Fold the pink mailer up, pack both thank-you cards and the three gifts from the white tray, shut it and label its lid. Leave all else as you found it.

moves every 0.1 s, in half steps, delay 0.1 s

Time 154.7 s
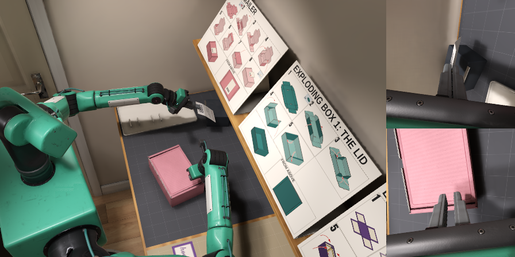C550 R506809447467591525586517548012e522767339 L511796525586550514451587492000e371777505

L459498396500486500500
L459500398500486500500e478564432
L459498396500486500500
L459500396500486500500
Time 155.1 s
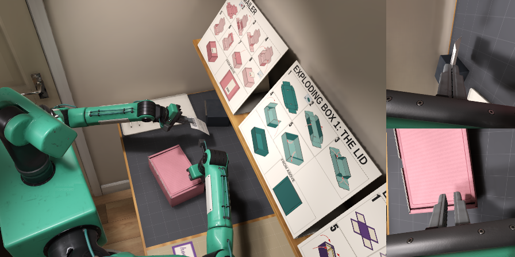C550 R506809447467591525586517548012e522767339 L503797504584550522452587487000e365790491

L459498396502486499500
L459500396502486499500
L457500397500486500500e492554405
L457498397500486500500e492550399
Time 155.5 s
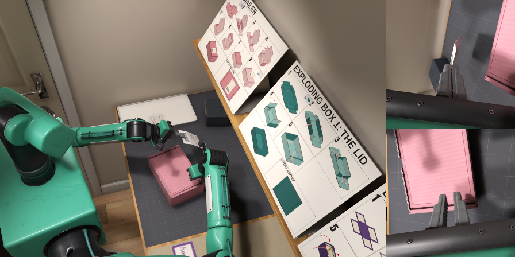C550 R506809447467591525586517548012e522767339 L494797482581550531453587482000e361801473

L459498396500486500500
L459498398500486500500
L461500403500488500500
L474500439500492500500
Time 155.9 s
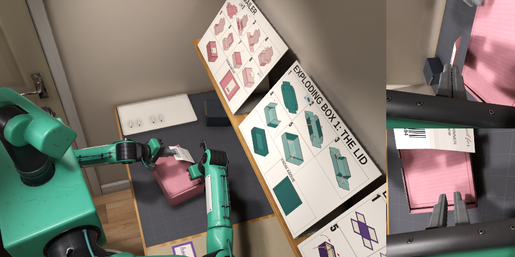C550 R506809447467591525586517548012e522767340 L485797461577550539455587477000e359809452

L489500476
hold
hold
hold
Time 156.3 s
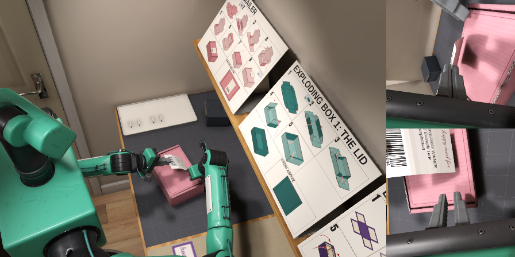C550 R506810447467591525586517548012e522767340 L483797456576550541456587476000e358809449

hold
L500512500
L499528503
L494536502
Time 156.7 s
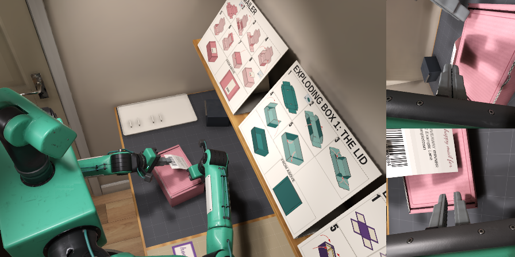C550 R506809447467591525586517548012e522767340 L483799457576550541456587476000e357809449

L488534496
L484530491
L483532489
L484532491
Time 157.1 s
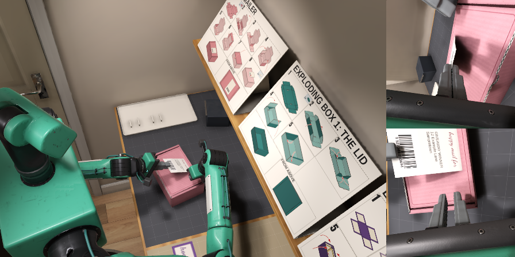C550 R506809447467591525586517548012e522767340 L481806456576550541456587476000e351807447

L487532492
L489532493
R495498504500500500503 L492528494
R482502534503502501500 L494516496
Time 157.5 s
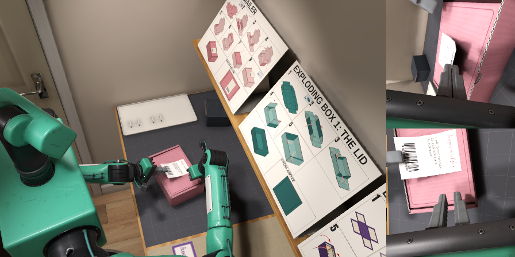C550 R506809447467591525586517548012e522767340 L479813455577550541456587476000e346806445

R468506566505504502494
R460510584505504502500
R461514582505502502500
R473524554
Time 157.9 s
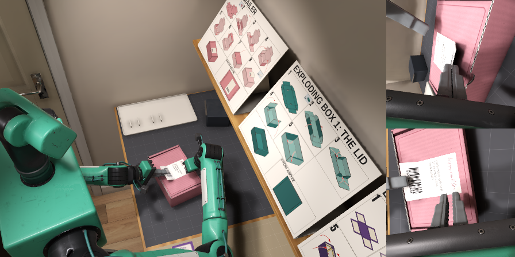C550 R499811460466590528587518547008e516769353 L478815454577550541456587476000e346806445

R487534524502502499500 L499498498
R497532503502502499500
R499520498
R499514496
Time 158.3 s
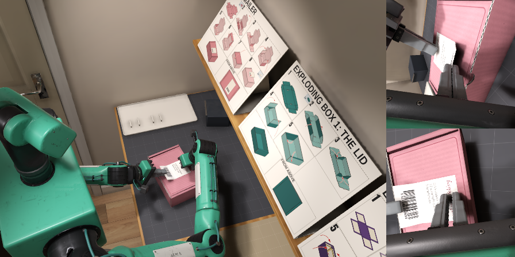C550 R497816466466589530587517547007e513770356 L478814455576550541456587476000e346806445

hold
hold
L504490501500500500520
L509482501
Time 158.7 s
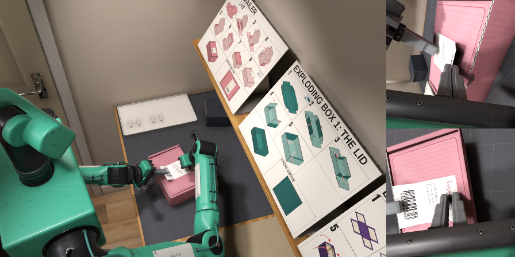C550 R497816466466589530587517547007e513771356 L478814455576550541456587476000e346806445

L507484502
L501494497
L488498491
L478498487500500500490
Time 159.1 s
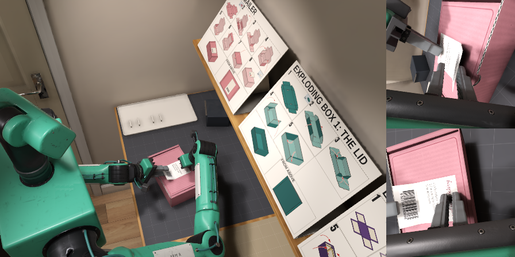C550 R497817466466589530587517547007e513771356 L479812455576550541456587476020e347806445

L477494489499500504500
L487492494496500508488
L515492507495500510500
L539498520495500510500
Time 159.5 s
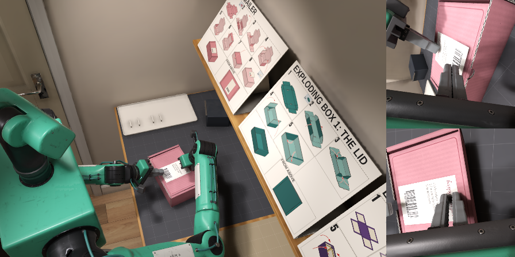C550 R497816466466589531587517547007e513771356 L476811453575553540453584475000e348806446

L552504528496500508500
L555510529
L552514526
L542518523
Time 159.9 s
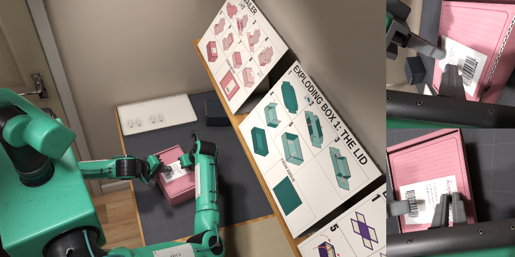C550 R497816466466589530587517547007e513771356 L487813459572557539449582473000e360809450

L524522513
L508524506
L500516500
hold
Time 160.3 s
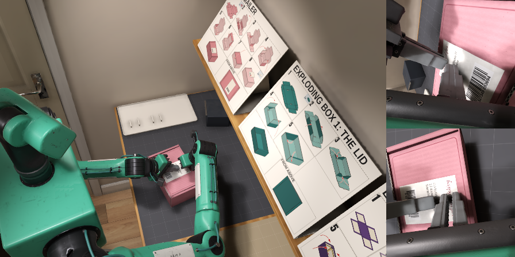C550 R497816466466589531587517547008e513771356 L491816461573557539450582473000e362810451

hold
hold
L499508498
hold
hold
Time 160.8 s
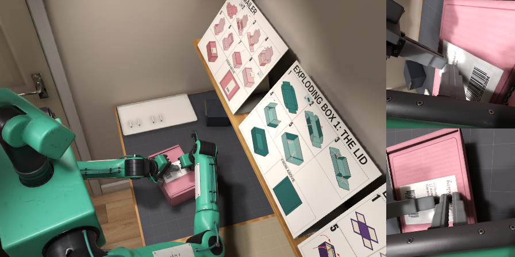C550 R497816466466589531587517547007e513771356 L491816461573556539450583474000e362810451

L492506496
L484506491
L474508486
L465510480
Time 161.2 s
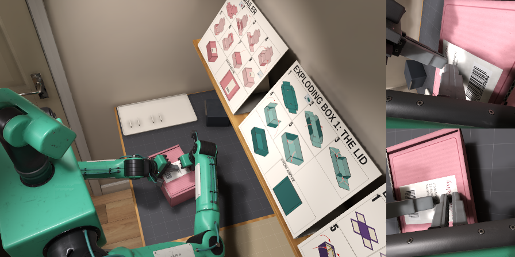C550 R497817466466589531587517547007e513771356 L490816461573556539451583474000e360809450

L463508479
L465508480
L469504484
L471504485499500503500
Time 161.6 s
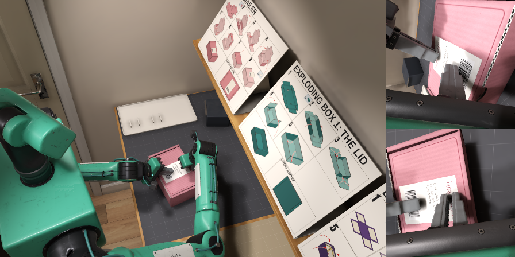C550 R497817466466589531587517547007e513771356 L484817457573557539450582473000e354808448

L471504483
L470506481
L474506486
hold
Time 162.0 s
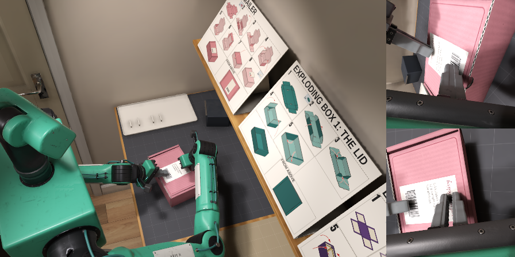C550 R497817466466589531587517547007e513771356 L479817455573556539451583473000e349807446

hold
hold
hold
R498500488499500498500e509496490
R498488477502500493500
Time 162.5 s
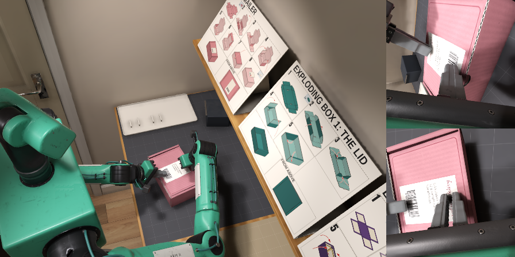C550 R497816466467589531587516547008e514770355 L478817455573556539450583473000e349807446

R499490462505500485500
R497496456508500482500
R497510467506500487500
R498516488
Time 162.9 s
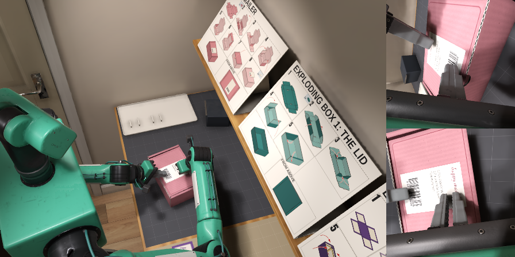C550 R496816458476591535588505547008e517771346 L478817455573557539450582473000e348807447

R499514498 L497504497
hold
hold
R505470490498502501504 L483470500497498503510
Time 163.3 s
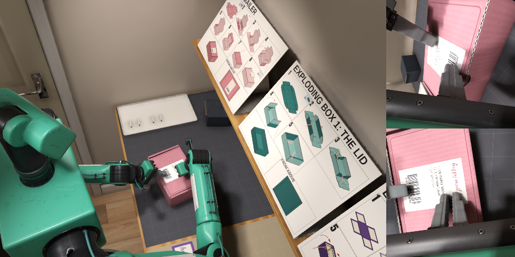C550 R496817458476591535588505547007e517772346 L478817454573557539450582473000e349807446

R510436475496506501517 L471440508492496507515
R521424452491510499500 L467432533487494511500
R528436430485516499513 L470442558483490512511
R538446421483520500500 L472450571479488514500
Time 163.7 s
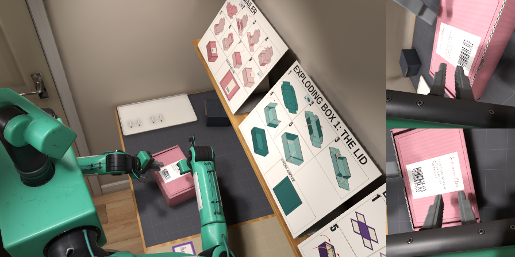C550 R500804449479593531591507540037e522767340 L472805461567565537446576464026e351806452

R539450418483520500513 L473454573480488516512
R538450416481520500500 L471454574480488516500
R534454422481518500500 L471454574479486514512
R520468450489512500500 L473454573479486514500
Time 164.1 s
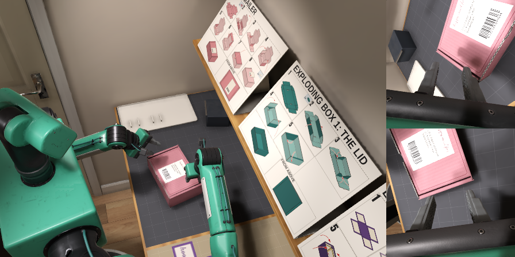C550 R509794433483596522596511526050e528761330 L467796477557576531443564449050e357804464

R507488478 L475458568479488514500e544490546
L483472542486492509500e531494527
L493490515e514498510
L497498499
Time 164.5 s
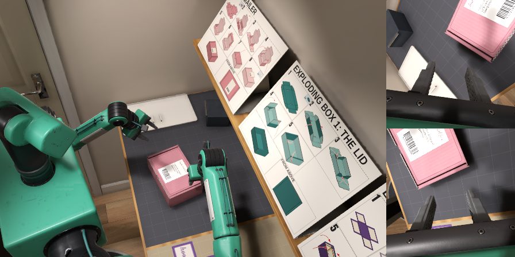C550 R510793431483596521597512523050e529760328 L463790487550583526442554439050e363803470

hold
hold
hold
L500500500
hold
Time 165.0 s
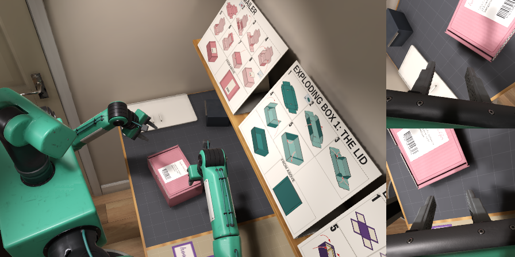C550 R510793431483596521597512523050e529760329 L463790486550583527442554439050e363803470

L499500498
hold
hold
hold
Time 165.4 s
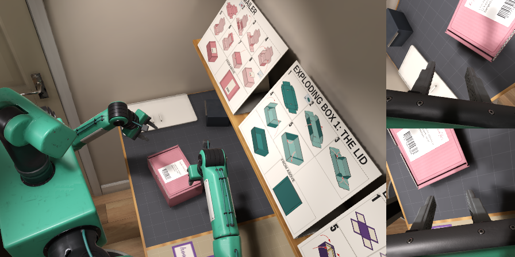C550 R510793431483596521597512523050e529760329 L463791486550583527442554439050e363803470

hold
hold
hold
hold
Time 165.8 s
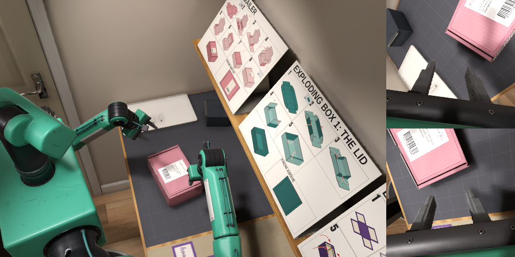C550 R510793431483596521597512523050e529760329 L463791486550583527442554439050e363803470

done
